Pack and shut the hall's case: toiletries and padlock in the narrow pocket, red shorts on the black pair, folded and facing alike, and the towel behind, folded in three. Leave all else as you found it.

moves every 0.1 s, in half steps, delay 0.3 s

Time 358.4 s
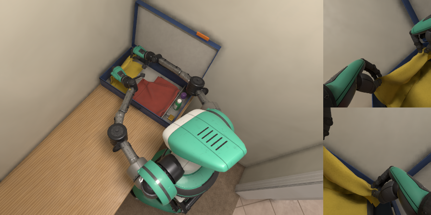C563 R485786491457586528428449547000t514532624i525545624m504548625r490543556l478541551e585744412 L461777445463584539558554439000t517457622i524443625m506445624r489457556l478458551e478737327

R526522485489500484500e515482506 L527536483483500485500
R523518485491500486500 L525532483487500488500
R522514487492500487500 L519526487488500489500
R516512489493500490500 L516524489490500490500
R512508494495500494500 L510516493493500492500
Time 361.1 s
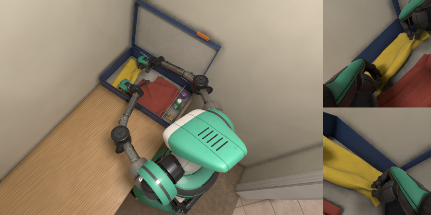C563 R499804483482598511418479553000t514532625i525545624m504547624r490543556l478541551e591742414 L476804434486598515567521429000t517458622i524443625m506445624r489457556l478458551e482745327

hold
Rt504526491i496493497m501492495r499500501 Lt501483493i498510496m499508496
Rt502514495i498503500m501502498r500498503l500499501 Lt499496498i499502499m500500499r500500503l500500502
Rt501500499i500517502m501515500r500497506l501498506 Lt498510501i499493500m500492500r501504506l501502504
Rt500495500i499518501m500516501r500498509l501498507 Lt498515502i499490501m500489501r500502505l501503507
Rt500492500i499519499m500516501 L498502499t498516502i500490501m500490501r500501503l501502506
R500500500t500494501i499514499m500509501l500500504 Lt499509501i500495500r500500502
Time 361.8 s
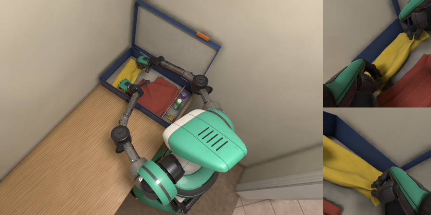C563 R499804483483598511418480553000t515532625i525546624m507549625r490542557l478541551e591741414 L477804435486598515567521429000t517458623i524443625m506444624r489457557l478458551e482745327

Ri500505500m500503500l500500502 Lt500503500m500499500r500500502l500500502
Ri500499500m500499500 Li500501500r500500502
Lr500500502
Ri500498500 Lr500500502
Lt500499500
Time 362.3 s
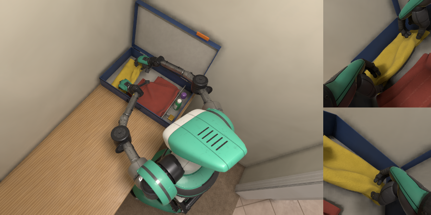C563 R499805483483598511418480553027t515527624i523569625m506568625r490540566l479539559e591742414 L476804434486598515567521429026t515473624i523433625m506432625r490459563l479461559e482746327

Lr500500501
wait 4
R500488500 L500488500
R500476500498500499500 L500478500
R500462500498500496500 L500464500
R500456497496500495500 L501456498
R500448497495500494500 L501450498
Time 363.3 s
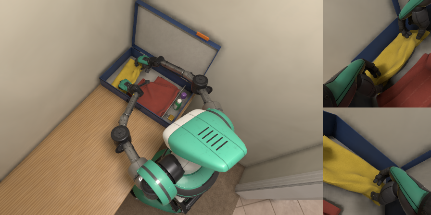C563 R499804483483598511418480553025t515527625i524566625m507566625r490540566l479539560e591741414 L476804434486598515567521429024t515472624i524434625m506433625r490459566l479461559e482745327

R501448498495500494500 L501450498
R500446497496500492500 L501448498
R502448494496500492500e499466504 L502448497e488472499
R503446490495500494500 L504448495
R506446489496500495500 L502448494
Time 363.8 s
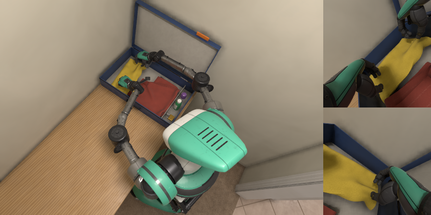C563 R499793483487599508417485554025t515527625i524566625m507566625r490540566l479539560e591736415 L476793434486598515567521429024t515472624i524434625m506433625r490459566l479461559e479741327

R506446489496500495500 L503448492
R507448488496500495500 L505448494
R504452488496500495500 L506452495
R504460488496500495500 L505460494
R502468491 L504468495
